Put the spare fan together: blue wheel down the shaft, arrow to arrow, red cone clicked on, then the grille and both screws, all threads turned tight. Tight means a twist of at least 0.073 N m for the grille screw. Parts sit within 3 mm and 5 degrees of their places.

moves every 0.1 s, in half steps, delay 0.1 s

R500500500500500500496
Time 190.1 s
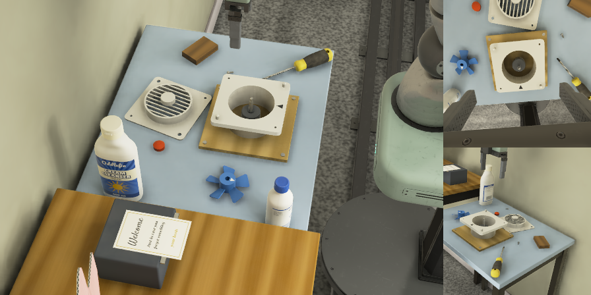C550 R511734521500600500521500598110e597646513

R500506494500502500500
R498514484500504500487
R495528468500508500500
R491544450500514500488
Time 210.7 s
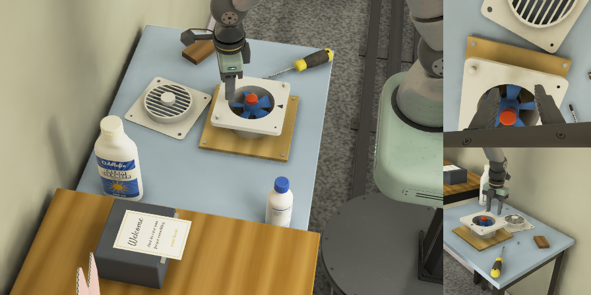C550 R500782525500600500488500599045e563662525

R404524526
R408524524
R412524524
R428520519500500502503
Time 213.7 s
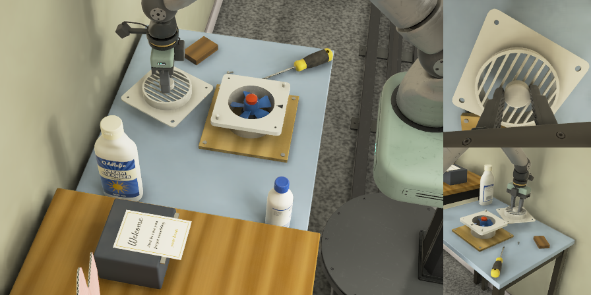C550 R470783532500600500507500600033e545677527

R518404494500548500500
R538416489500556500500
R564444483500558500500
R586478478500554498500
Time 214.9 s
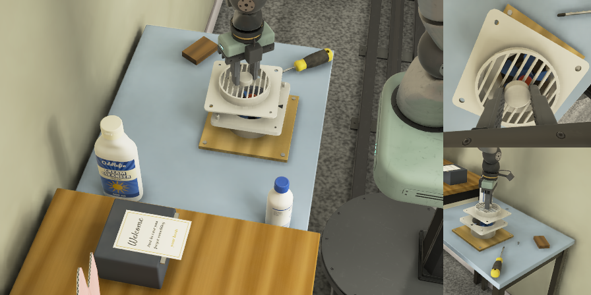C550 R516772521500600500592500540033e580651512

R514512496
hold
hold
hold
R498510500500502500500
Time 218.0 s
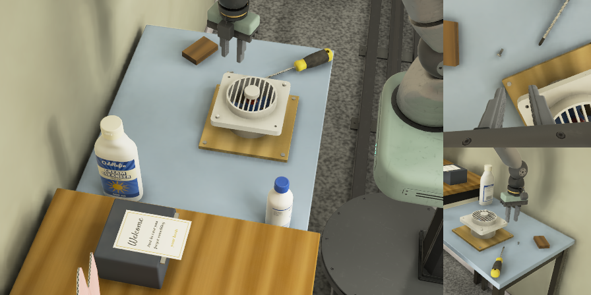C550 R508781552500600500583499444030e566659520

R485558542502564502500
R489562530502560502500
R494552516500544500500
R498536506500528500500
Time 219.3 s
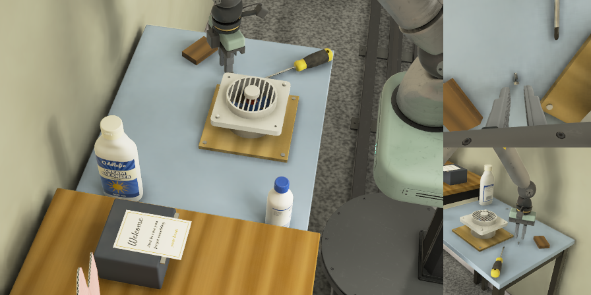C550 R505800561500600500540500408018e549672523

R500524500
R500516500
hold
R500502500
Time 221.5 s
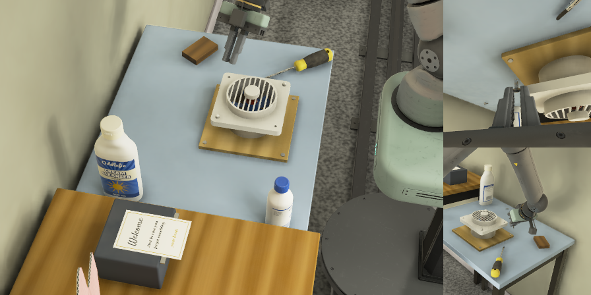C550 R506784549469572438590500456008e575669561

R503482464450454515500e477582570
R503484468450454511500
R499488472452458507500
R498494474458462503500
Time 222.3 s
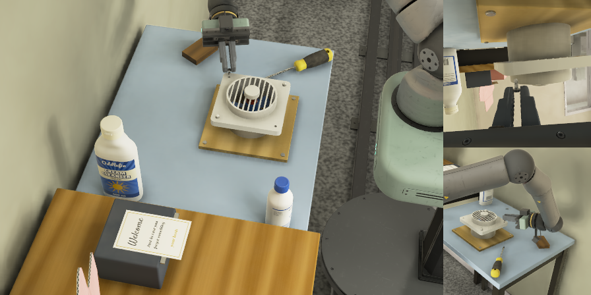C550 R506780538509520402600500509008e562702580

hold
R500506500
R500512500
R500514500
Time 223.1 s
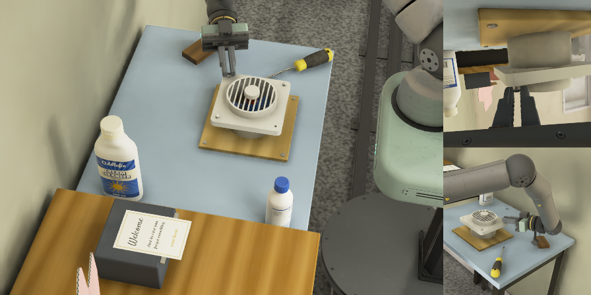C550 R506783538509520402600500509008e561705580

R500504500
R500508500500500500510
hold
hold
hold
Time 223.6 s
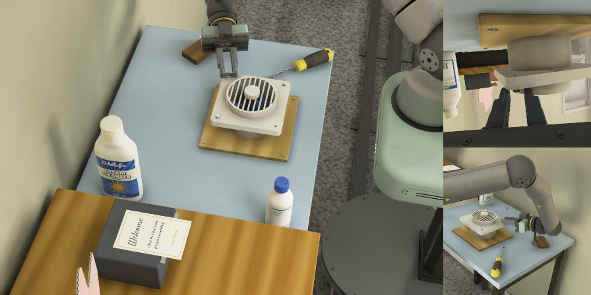C550 R506784538509520402600500509018e560706581

hold
R500494504506500500500
R500490506512500500500
R500488506520500502500
R500490506530498503500
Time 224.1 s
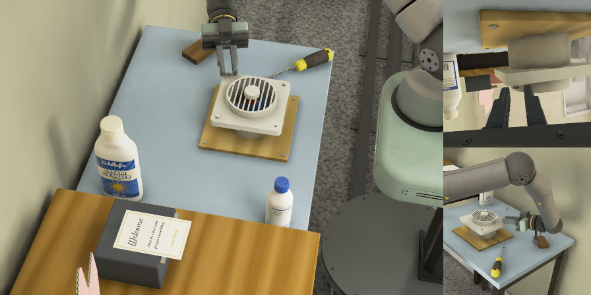C550 R506783539509524403600500509018e561703579

R500494502546488505500
R500500500558478509500
R500500498566468515500
R500500500568462519500
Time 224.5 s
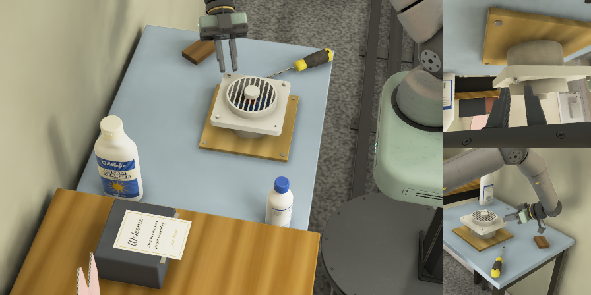C550 R506782539515554417598500518018e561688569

R498500500564458521500
R500502502558454525500
R500502502551450527500
R500502500543446529500e521456444
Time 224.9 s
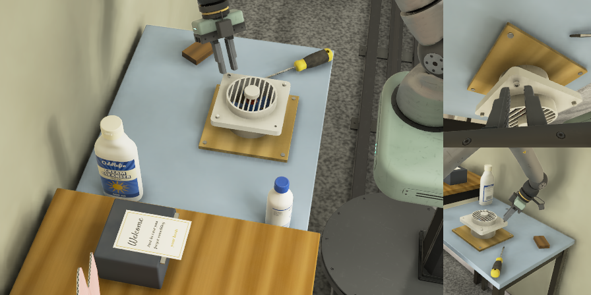C550 R506782539522589459588501548018e561671549

R500506500533444529500
R500506500527444528500
R498510498520448524500
R500512500512454520500
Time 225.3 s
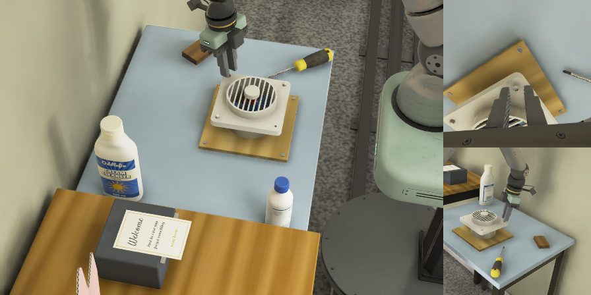C550 R506783539511599491560501580018e566663539

R500510500506464514500
R500508500504476508500
R500506500502488504500
hold
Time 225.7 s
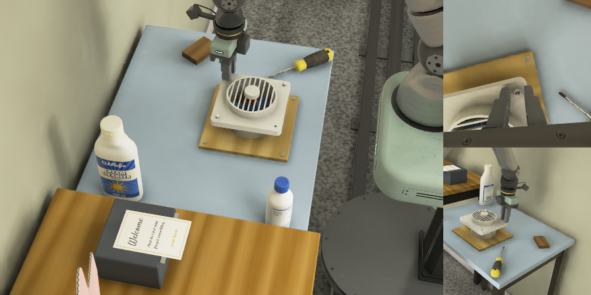C550 R506785539500600500535500594018e568661537

hold
hold
R500500500500488500497
R500500500500476500497
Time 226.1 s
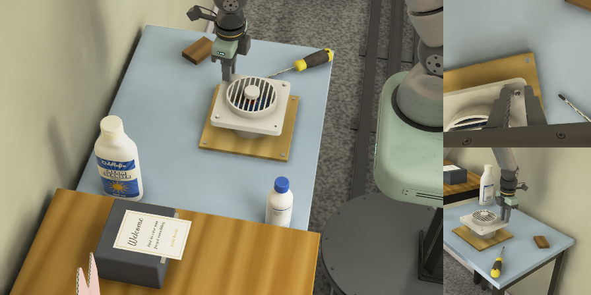C550 R506786539500600500533500595018e568661537

R500500500500472498500
R500500500500478498485
R500500500500514500500
R500500500500556502500
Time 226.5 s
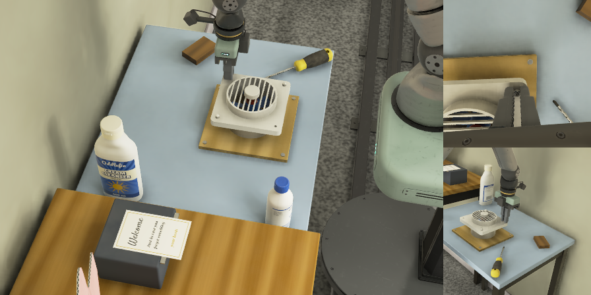C550 R506786539500600500518500598008e568661538

R500500500500584500500
R500500500500598500500
R500500500500604500500
R500500500500604500500e494498474
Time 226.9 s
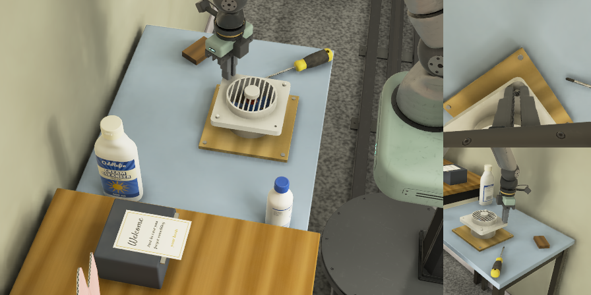C550 R506786539500600500574500567008e567660533

R500500500500604500500
R500500500500604500500
R500500500500604500500
R500500500500606500500
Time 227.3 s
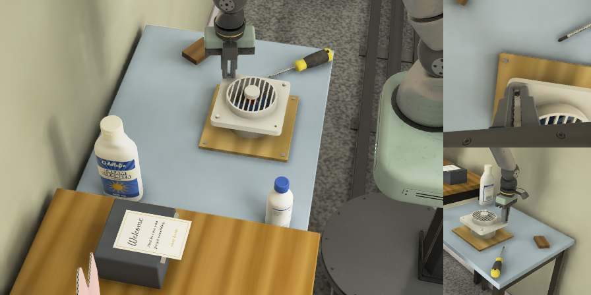C550 R506786539500600500600500494008e566660527

R500500500500606500500
R500500500500604500500
R500500500500604500500
R500500500500604500500e494502474
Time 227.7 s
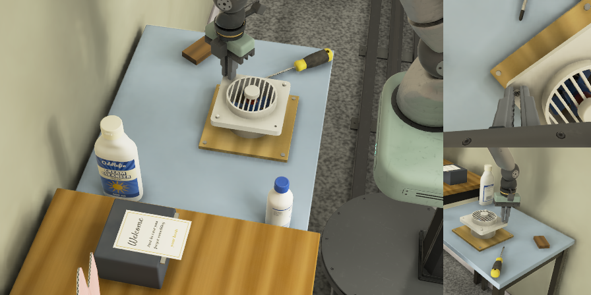C550 R506786539500600500565500424008e564660520

R500500500500604500500
R500500500500602500500
R500500500500592500500
R500500500500574500500e487510458
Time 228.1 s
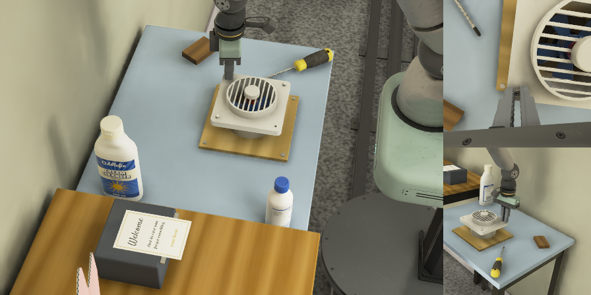C550 R506786539500600500493500400008e562661513

R500500500500542500500
R500500500502514500500
hold
hold
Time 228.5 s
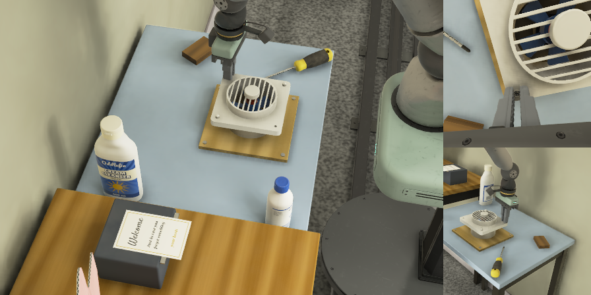C550 R506786539500600500466500406008e561662507

R500500500500468500510e496502494
R500500500500432498509
R500502500500410498500
R500500502500398500500
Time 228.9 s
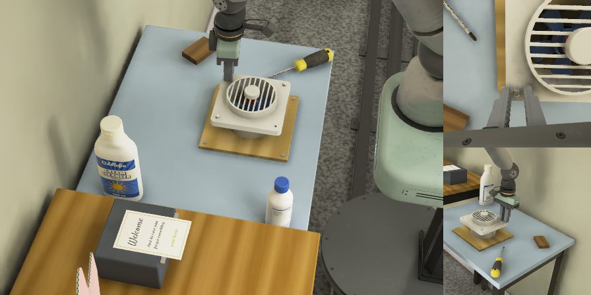C550 R506786539500600500499500400017e560662507

R500498500500394500500
R500500500500392500500
R500500500498392500500
R500500500498392500500
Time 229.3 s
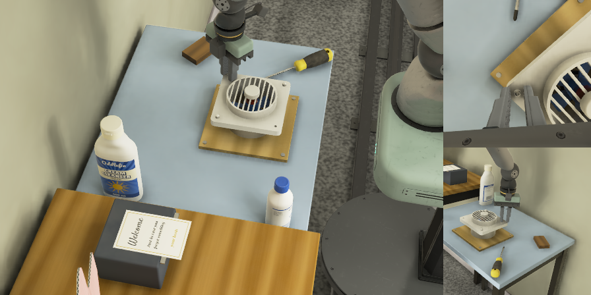C550 R506786539500600500572500431017e562660514

R500500500500392500500
R500500500500392500500
R500500500500392500500
R500500502500392500500
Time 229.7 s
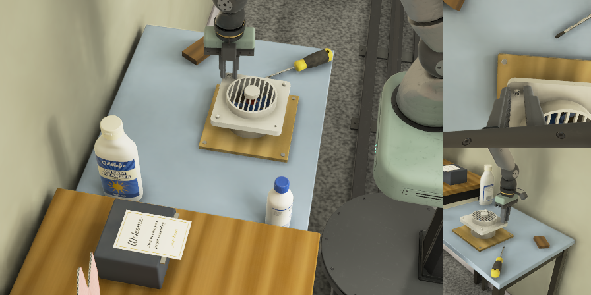C550 R506786539500600500600500506017e564660521

R500500500500392500500
R500500500500392500500
R500500500500392500500
R500502500500392500500
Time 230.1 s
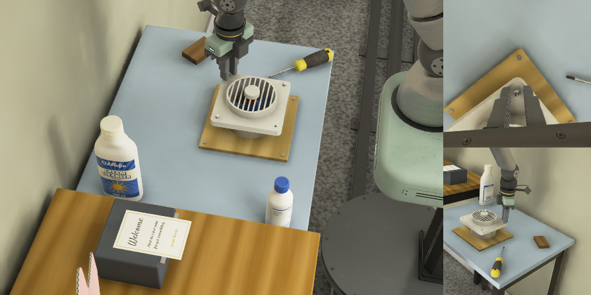C550 R506786539500600500563500578017e566660527

R500502498500392500500e509506538
R500500500500394498500
R500498500500392500500
R500500500500392500500
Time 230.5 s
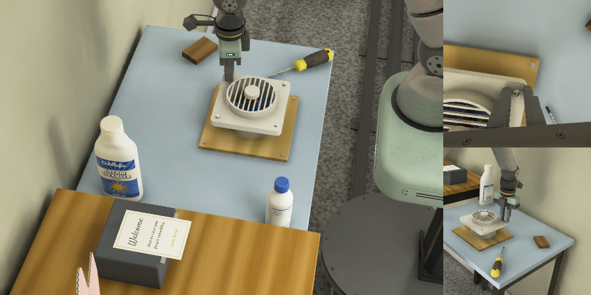C550 R506786539500600500486500599017e568661535

R502500500500392500500
R500500500500392500500
R500500500500392500500
R500502500500392500500
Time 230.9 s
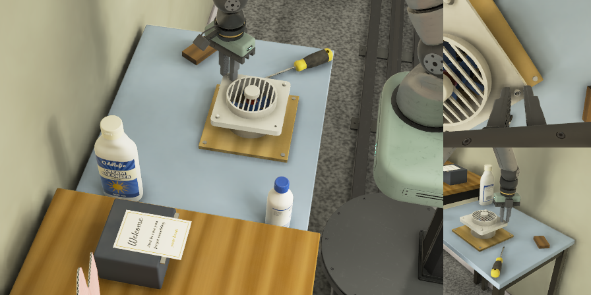C550 R506786539500600500417500556017e570662542

R500502500500392500500
R500500500500392500500e509518544
R500500500500394500500
R500500500500396500500
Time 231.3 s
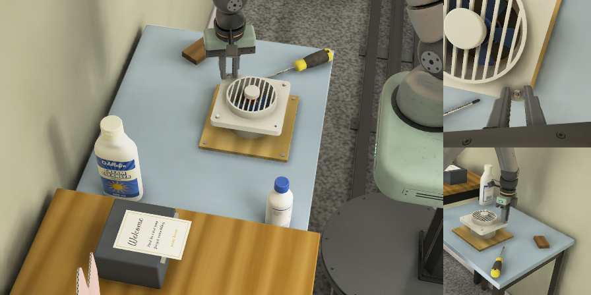C550 R506786539500600500403500477017e571665551

R500500498500406500500
R500500500500428500483
R500500502500488500500
R500500500500548500500
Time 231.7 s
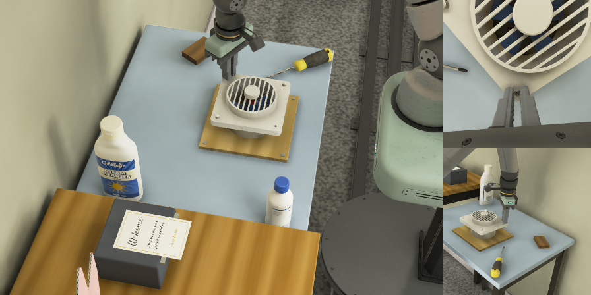C550 R506786539500600500432500427008e573669558

R500500500500586500500
R500500500500604500500
R500500500500610500500
R500500500500608500500
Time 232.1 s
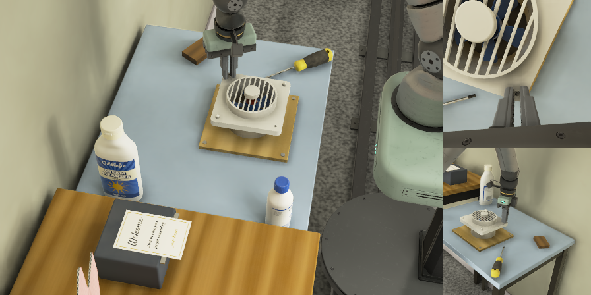C550 R506786539500600500401500485008e572666552

R500500500500608500500
R500500500500608500500
R500500500500608500500e491492470
R500500500500610500500
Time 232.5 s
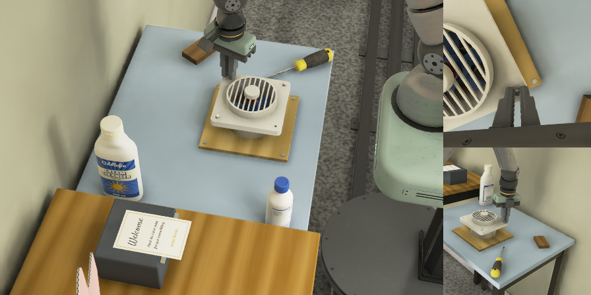C550 R506786539500600500422500562008e570663543

R500500500500610500500
R500500500500610498500
R500500500500608500500
R500500500500608500500
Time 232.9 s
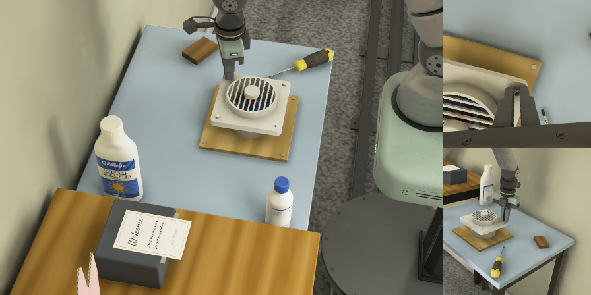C550 R506786539500600500494500600008e568661536

R500500500500610500500
R500500500500608500500
R500500500500608500500
R500500500500608500500
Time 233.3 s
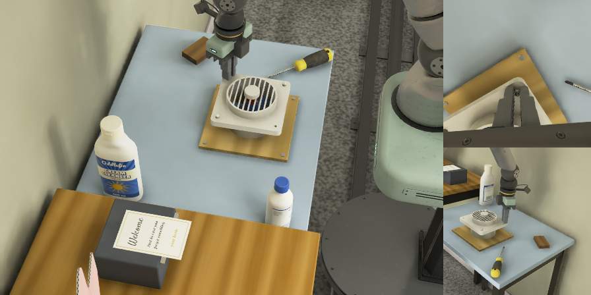C550 R506786539500600500570500571008e566660529

R500500500500608500500
R500500500500610500500
R500500500500610500500
R500500500500608500500e494502476
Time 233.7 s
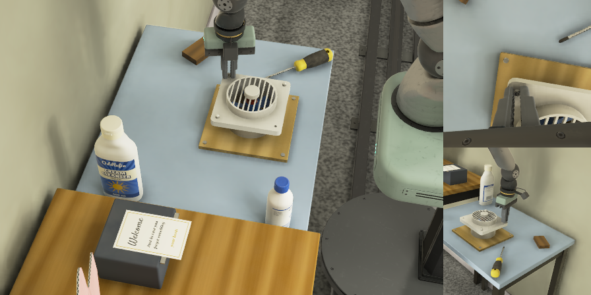C550 R506786539500600500599500485008e564660520

R500500500500608500500
R500500500500608500500
R500500500500608500500
R500500500500610500500
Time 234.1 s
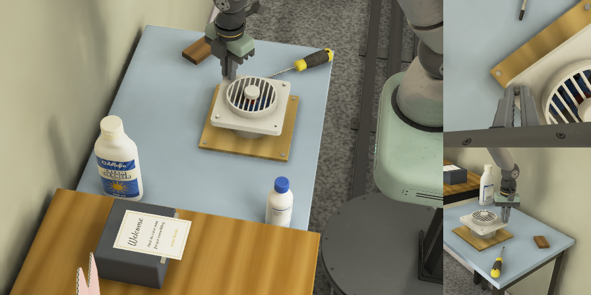C550 R506786539500600500556500417008e562661513

R500500500500610500500
R500500500500606500500
R500500500500594500500
R500502500500578498500e487512462
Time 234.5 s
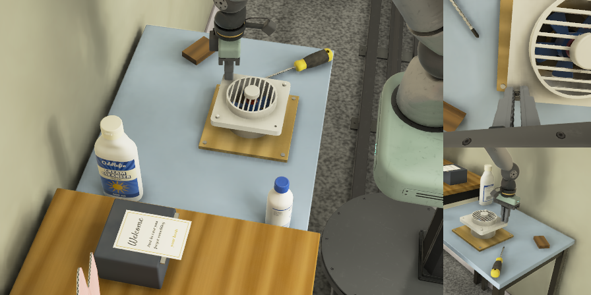C550 R506786539500600500489500401008e560662508

R500500500500546498500
R500500500502514500500
hold
hold
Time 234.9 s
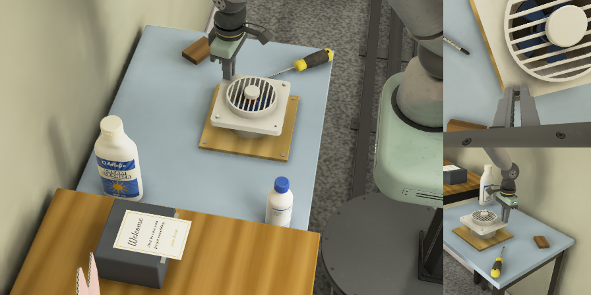C550 R506786539500600500461500408008e559663502

R500502500500468500510
R500502500500434500509
R500502500500412500500
R500502500500400500500
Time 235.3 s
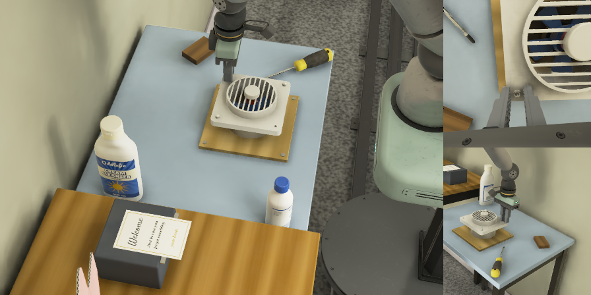C550 R506786539500600500493500400017e559663505

R500500500500394500500
R500500500500392500500
R500500500500392500500
R500500500500394500500
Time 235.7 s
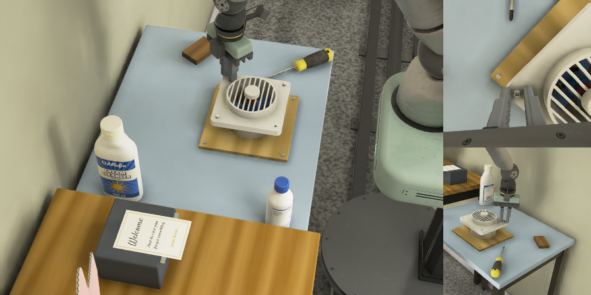C550 R506786539500600500568500426017e561661512

R500500500500394500500
R500500500500392500500
R500500500500392498500
R500500500500394498500
